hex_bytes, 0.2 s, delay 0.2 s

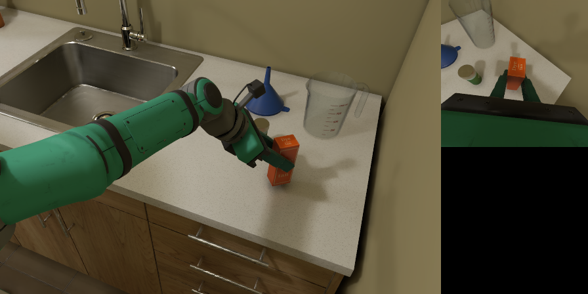R 152 591 571, 67 71 21, 28 2 -96, 34. Camera 678, 2 70 71, 100 -2 0

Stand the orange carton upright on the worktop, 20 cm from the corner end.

800800800800800800FFF
